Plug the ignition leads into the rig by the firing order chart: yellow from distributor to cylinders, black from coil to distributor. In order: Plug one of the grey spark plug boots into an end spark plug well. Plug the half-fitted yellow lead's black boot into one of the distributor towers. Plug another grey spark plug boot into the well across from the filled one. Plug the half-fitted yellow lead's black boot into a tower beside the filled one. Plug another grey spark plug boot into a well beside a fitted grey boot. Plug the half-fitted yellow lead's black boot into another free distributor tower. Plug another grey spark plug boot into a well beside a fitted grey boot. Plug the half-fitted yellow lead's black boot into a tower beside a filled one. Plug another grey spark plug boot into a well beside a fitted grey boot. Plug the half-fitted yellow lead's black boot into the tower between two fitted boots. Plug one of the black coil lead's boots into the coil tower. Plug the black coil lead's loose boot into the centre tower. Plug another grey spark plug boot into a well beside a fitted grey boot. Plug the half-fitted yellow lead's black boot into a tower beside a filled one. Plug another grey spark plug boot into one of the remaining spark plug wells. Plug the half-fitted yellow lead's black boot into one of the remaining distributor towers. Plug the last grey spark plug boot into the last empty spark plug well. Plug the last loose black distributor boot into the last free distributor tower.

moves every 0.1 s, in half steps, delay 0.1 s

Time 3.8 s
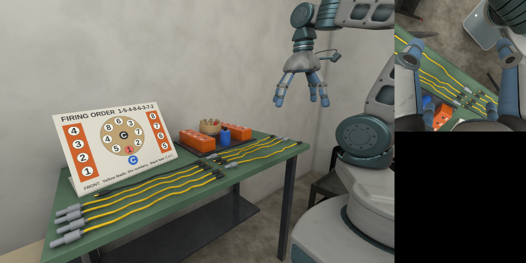C516 R587521406500600500410500457160t500407658i593500658m500593658r407500658e622476346

hold
R500494500
R500480500e500482500
R500464500e500464500
R500456500e500454500
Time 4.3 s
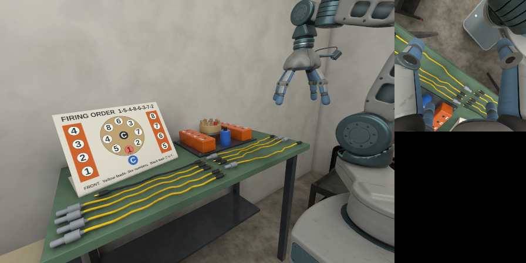C516 R587518406500600500410500457160t500407658i593500658m500593658r407500658e622475347

R500460500e501456498
R500472500e501466498
hold
hold
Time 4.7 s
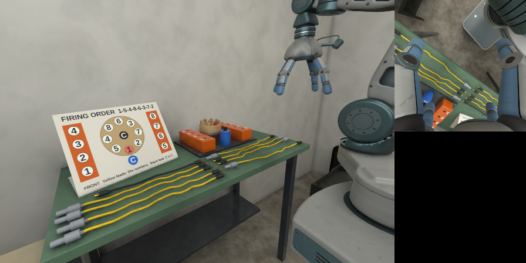C516 R587510406500600500410500457160t500407658i593500658m500593658r407500658e622466346

hold
hold
hold
B505500499
B516500496
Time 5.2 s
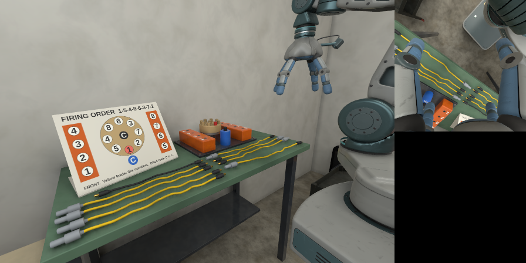C516 R587511406500600500410500457160t500407658i593500658m500593658r407500658e622466346

B530500492
B543499488
B551499485
B556499485
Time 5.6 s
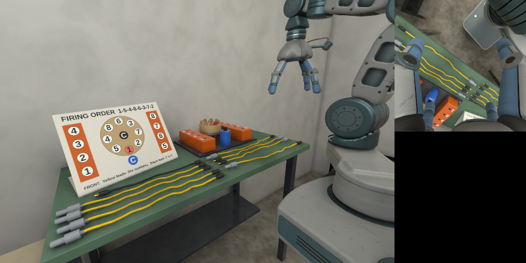C516 R584510417500600500409500459160t500407658i593500658m500593658r407500658e618466357

B558499486
B555499486
B548499488
B539500491
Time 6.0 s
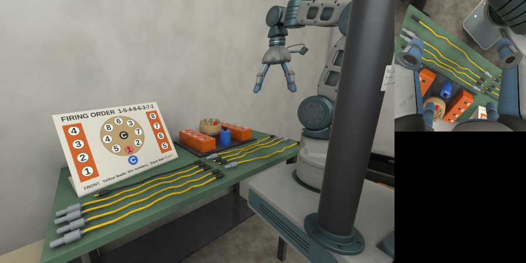C516 R579511442500600500407500463160t500407658i593500658m500593658r407500658e610466379

B526500495
B512500497
hold
hold
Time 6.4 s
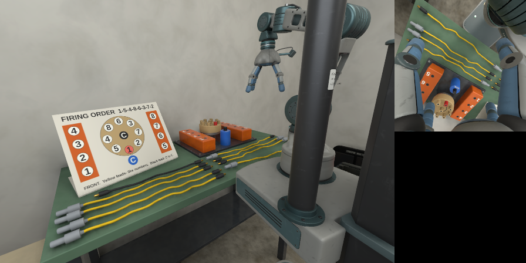C516 R576511453500600499406500465160t500407658i593500658m500593658r407500658e606466390

hold
hold
hold
hold
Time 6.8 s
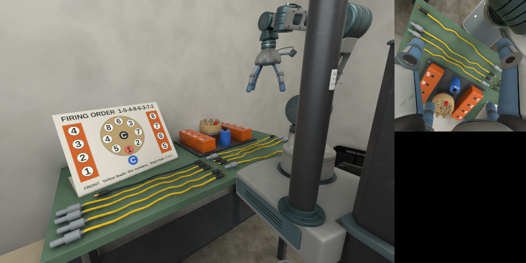C516 R577511453500600500406500465160t500407658i593500658m500593658r407500658e606466390

Re509498504
Re521494507
Re524492509
Re523492508
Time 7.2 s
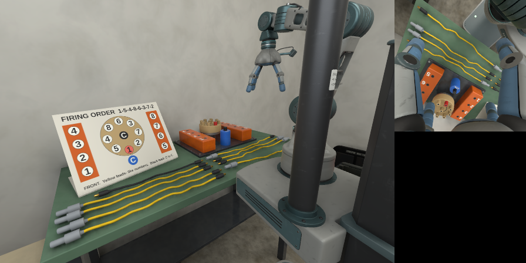C516 R577511453500600500406500465160t500407658i593500658m500593658r407500658e608465391

hold
Re515494507
hold
hold
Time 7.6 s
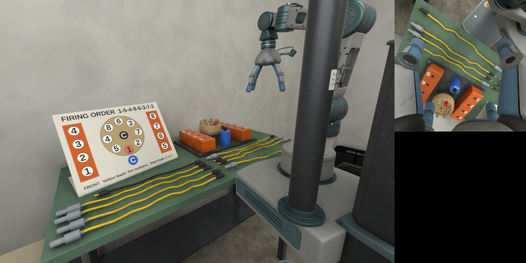C516 R577511453500600500406500465160t500407658i593500658m500593658r407500658e612464392

R497502501t500501500i499500500m500499500r501500500e511496501
R486510498506506505500t500512500i488500500m500488500r512500500
R482518492511514509500
R476520500515516511500t500511500i489500500m500489500r511500500
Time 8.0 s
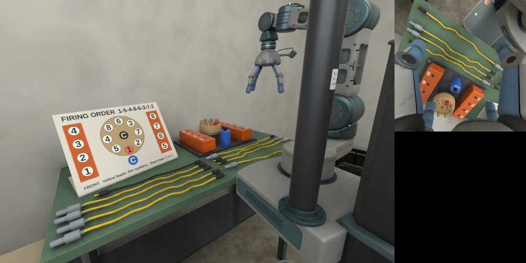C516 R575512452498600503405499468155t500413658i587500658m500587658r413500658e614463392

R473520496512516512500t500510499i490500499m500490499r510500499
R476518491510514511500t500511500i489500500m500489500r511500500
R476518491510514511500t500511500i489500500m500489500r511500500e522510481
R472524494514516513500t500512500i489500500m500489500r511500500e530516483
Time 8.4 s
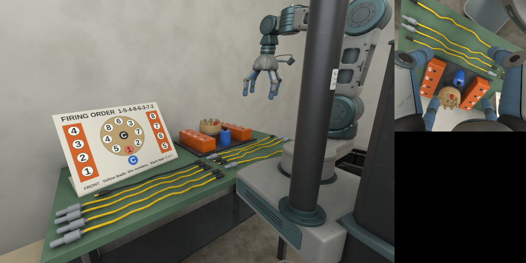C516 R570516452491599512402494479128t500427658i574500658m500574658r426500658e617463387

R453540492520526523500t500511500i489500500m500489500r511500500
R437554489527538532500t500511500i489500500m500489500r511500500
R430562485529544538500t500512500i489500500m500489500r511500500
R431564488521544540500t500512500i489500500m500489500r511500500
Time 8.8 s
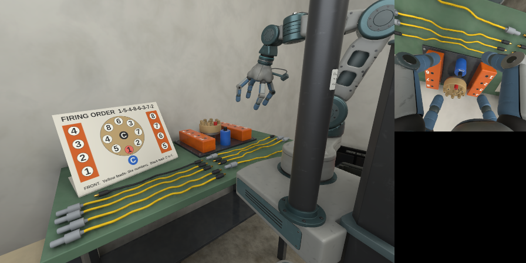C516 R561524450481594528402481495105t500439658i563500658m500563658r437500658e626467384

R438558491500544539500t500512500i488500500m500488500r512500500
R451552493479544536500t500512500i488500500m500488500r512500500
R462544496462540531500t500512500i488500500m500488500r512500500
R472538498454536527500t500513500i487500500m500487500r513500500
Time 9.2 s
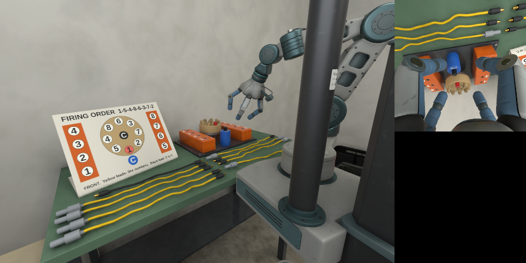C516 R547537449467587537416455530074t500456658i549500658m500549658r451500658e631469390

R478532501450534528500t500513500i487500500m500487500r513500500
R479534502447534529500t500513500i487500500m500487500r513500500
R479534503447534529500t500513500i487500500m500487500r513500500
R479536503448534527500t500506499i487500499m500487499r513500499
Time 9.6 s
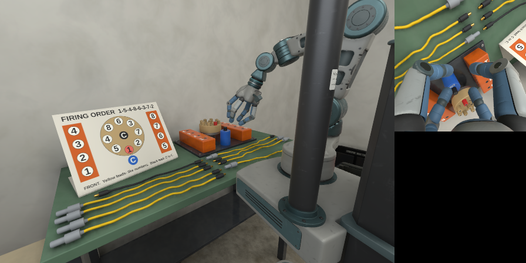C516 R541545448457589515437458565044t500471658i534500658m500534658r466500658e618465388

R480540504449534525500t500506499i488500499m500488499r512500499
R480546504448534522500t500506498i491500497m500491497r509500497
R480550506445534519500t500518492i478500488m500478488r522500488
R480554506444532516500t500505498i491500496m500491496r509500496
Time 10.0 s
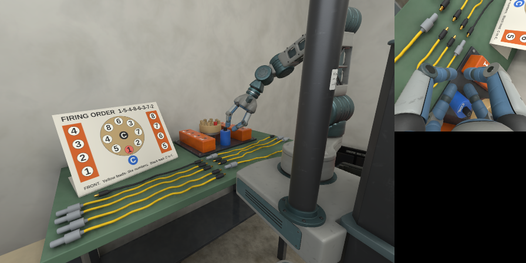C516 R537554448444582495463480591021t500480656i521500656m500521656r479500656e608463401

R480560506445530514500t500511494i479500489m500479489r521500489
R482564505444528512500t500493504i508500505m500508505r492500505
R483560503449524510500t500499501i501500501m500501501r499500501
R485554504455520506500t500493503i508500504m500508504r492500504
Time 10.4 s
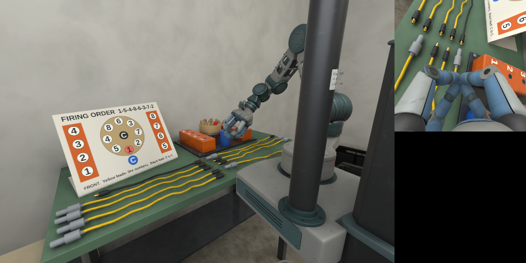C516 R532566449433571477484517597007t500486654i513500653m500513653r487500653e601468424

R489542504466514502500t500495503i507500504m500507504r493500504e490546570
R492532503478510501500t500495503
R497516501488506501500
R498504499m500501501
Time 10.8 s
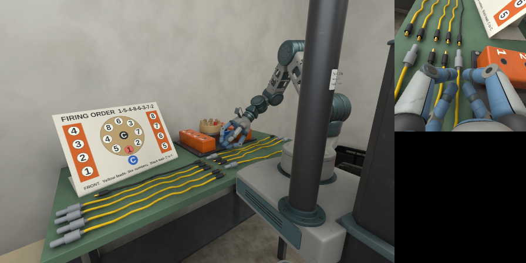C516 R530574449429563468492538592021t500480658i520500657m500520657r480500657e598478440

R500500500
hold
Rt500499500m500501500
R498502499497500497500t500498500i502500500m500502500r498500500
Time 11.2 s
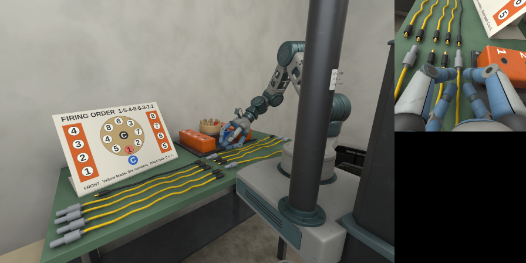C516 R530574449429563468493538592021t500480658i520500657m500520658r480500657e598478441

R496504500491500491500
R489506499486500487500
R484510497481500485500
R479516493481500485500
